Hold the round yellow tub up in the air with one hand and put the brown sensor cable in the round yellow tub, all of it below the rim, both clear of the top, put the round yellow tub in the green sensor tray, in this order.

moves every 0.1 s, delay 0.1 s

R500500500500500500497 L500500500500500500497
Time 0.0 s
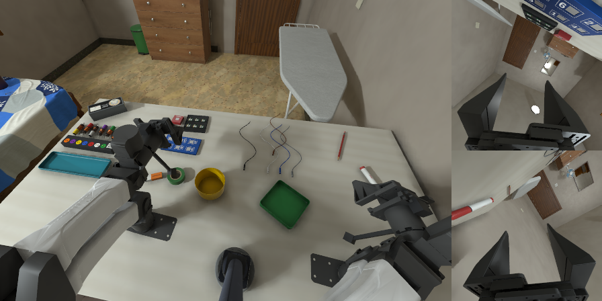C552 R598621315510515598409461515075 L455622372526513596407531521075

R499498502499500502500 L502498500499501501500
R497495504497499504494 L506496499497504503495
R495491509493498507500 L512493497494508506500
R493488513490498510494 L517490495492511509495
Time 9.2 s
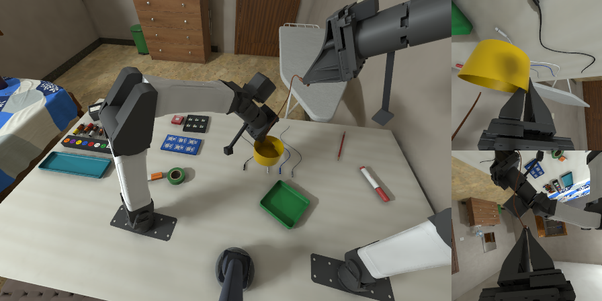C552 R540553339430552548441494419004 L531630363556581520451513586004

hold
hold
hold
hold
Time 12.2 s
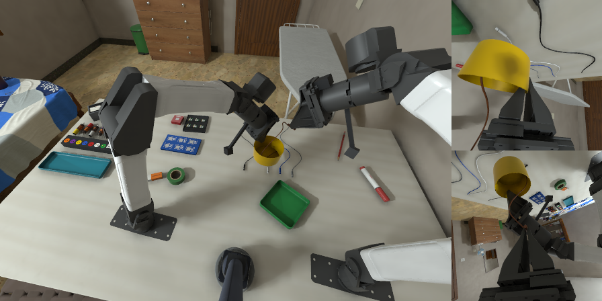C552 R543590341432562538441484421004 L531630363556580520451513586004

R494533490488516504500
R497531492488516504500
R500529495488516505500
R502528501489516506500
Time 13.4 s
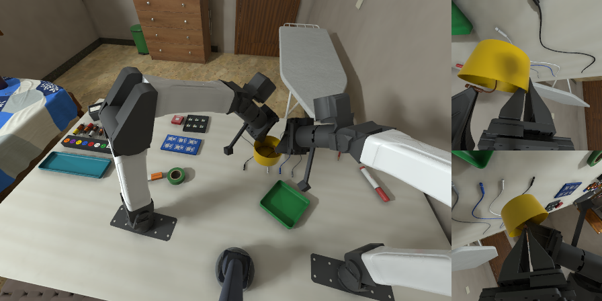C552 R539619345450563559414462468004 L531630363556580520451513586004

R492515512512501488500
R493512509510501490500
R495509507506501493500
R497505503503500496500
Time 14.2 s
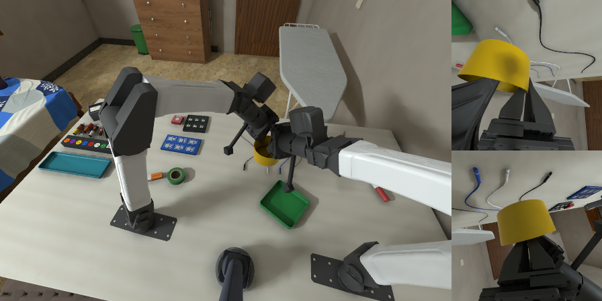C552 R535625351463559571408484465004 L531630363556580520451513586004

hold
hold
hold
hold
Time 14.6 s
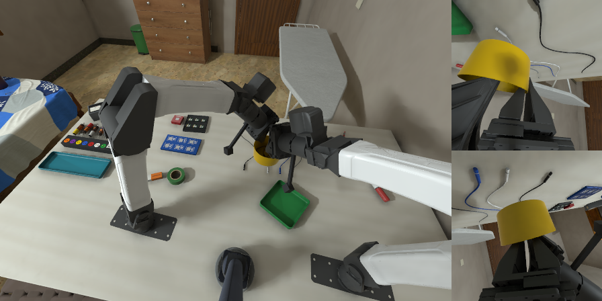C552 R535625351463559571408484465015 L531630363556580520451513586004

hold
R503496496
R506489490
R510479481
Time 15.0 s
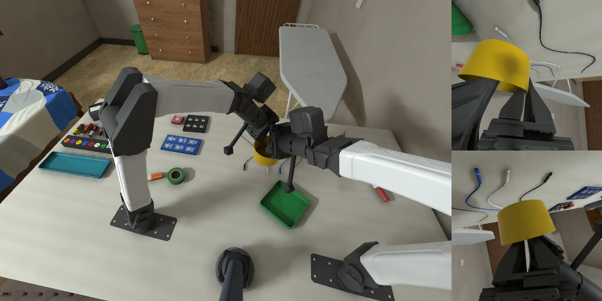C552 R536624350463560571408484465015 L531630363556580520451513586004

R516473476
R524473475500502499500
R533479477498505498504 L502500499
R544487480496509496500 L504500494500501500500
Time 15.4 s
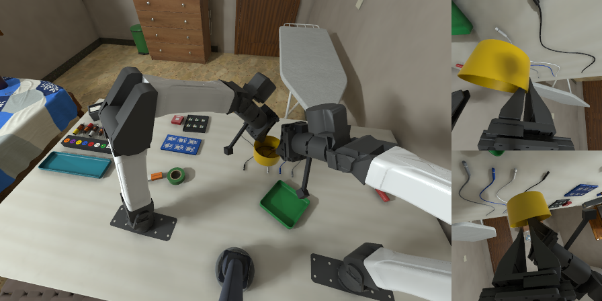C552 R541616343464560571407485466015 L531630363556580520451513586004

R552493482495512495508 L506501488500502500500
R557496482495513494500 L509502477500503500500
R559497481495513494503 L511502468500504500500
R560496481495513494500 L514500462501505500500
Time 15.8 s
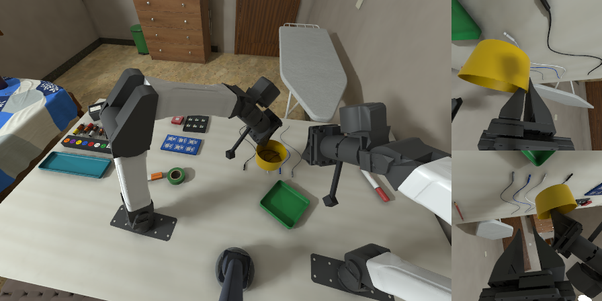C552 R562613335480567572402490482026 L533631357556581518453512588004

R561496481495513495500 L516499460501506500500
R559497482495512495500 L517500460501506500500
R555498482496511495504 L516502461501505499500
R542498485497509496500 L515503463501505499500
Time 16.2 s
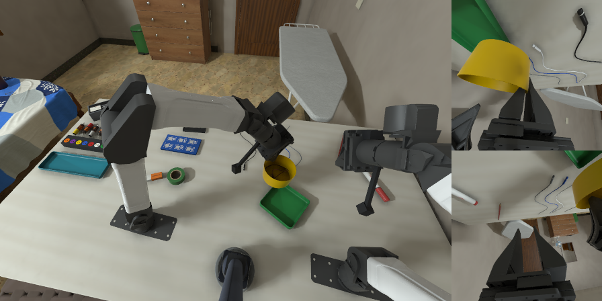C552 R585613329497572569400497499030 L539632342556582514460511591004

R529497488498506498500 L514504465501505499500
R514497494499503499500 L513504468501504499500
L511506473500503499500
R501498499 L508506479500503500500
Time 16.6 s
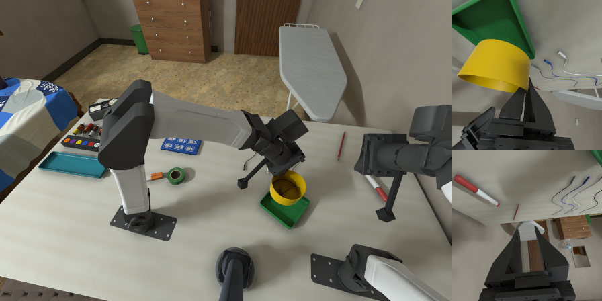C552 R595612325504574567400500506030 L544633330557581512466511593004

L505505486
R500498500500500500500 L503503493
R500498500
hold
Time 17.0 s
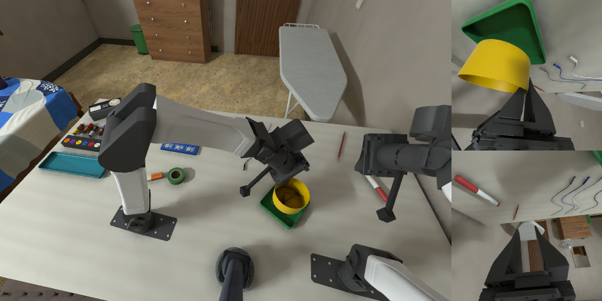C552 R595612325505574567400500507030 L545635325557581510468511594004

hold
L500506500500500500500
L498511501501501500500
L496517500501502501500
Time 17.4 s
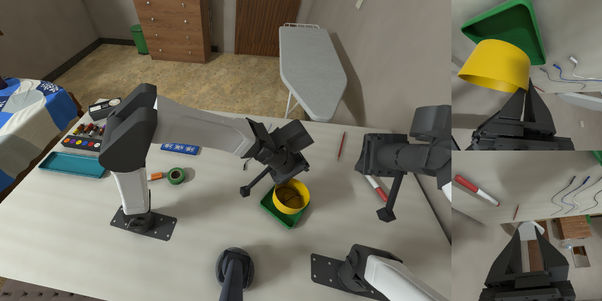C552 R595612325504574567400500507030 L545636325557581510468511594004

L496519500
L498519501
L499516501
L500513501
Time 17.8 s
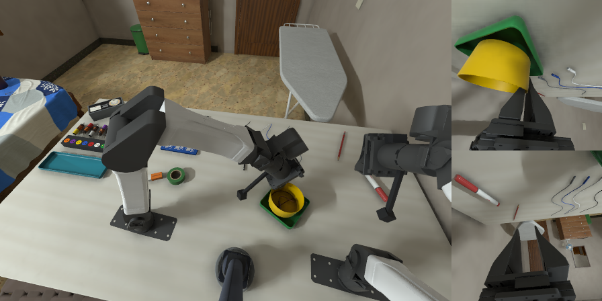C552 R595612325505574567400500507030 L543642325556582510469510595004

L500509501
L501506501
hold
hold
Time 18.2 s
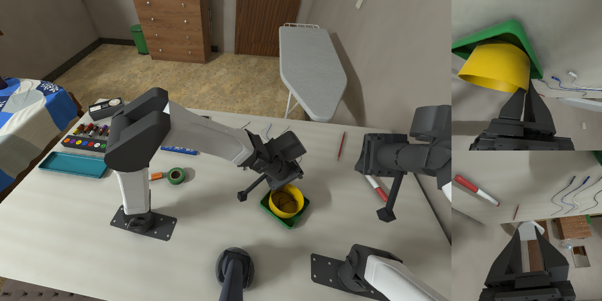C552 R595612325505574567400500507030 L544644326558581510469510595004

hold
L497506500499501501518
hold
hold
L499504500500500501500
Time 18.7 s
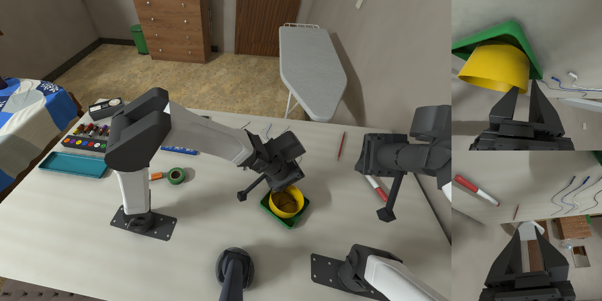C552 R595612325505574567400500507030 L544644326558581510470510595022

L497500500
L494494501
L489484498
L484471497
L477464496500500500513
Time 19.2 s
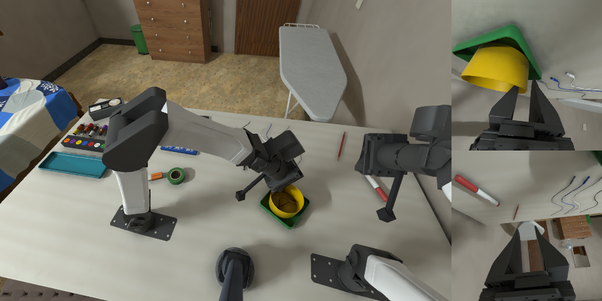C552 R595612325505574567400500507030 L542643325557582509470510595022

L470464495
L463468493500500500518
L456472491
L458478492500500501507
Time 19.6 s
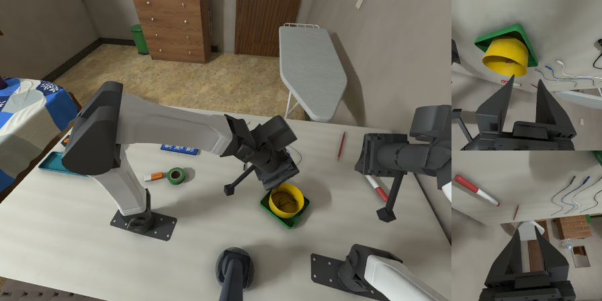C552 R595612325505574567400500507030 L532630324557581510470510595053

L467485495
L479492497
hold
L495499499
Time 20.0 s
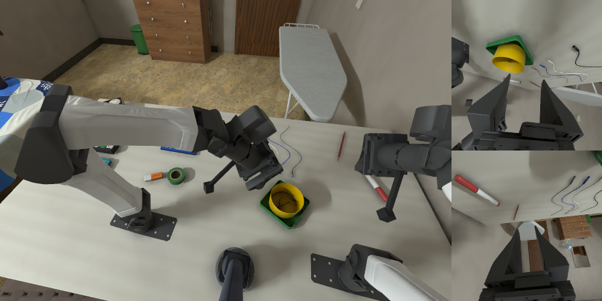C552 R595612325504574567400500506030 L520623322557582510470509595060

hold
hold
hold
hold
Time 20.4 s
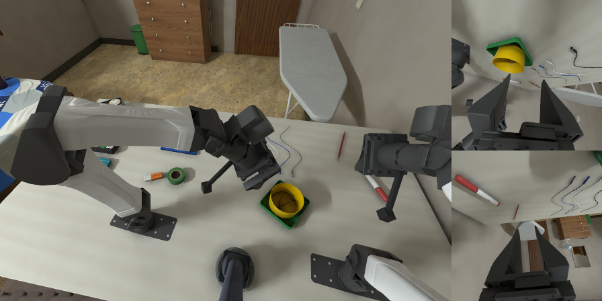C552 R595612325505574567400500507030 L519623322557582510470509595060

hold
hold
hold
hold
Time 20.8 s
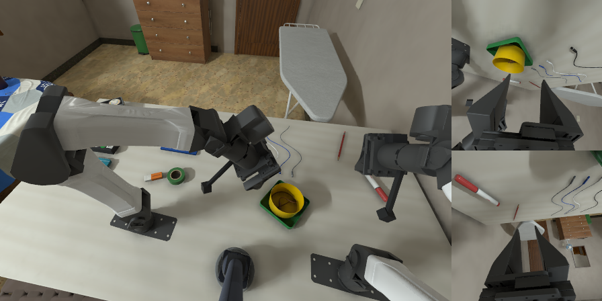C552 R595612325505574567400500507030 L519623322557582510470509595060

done
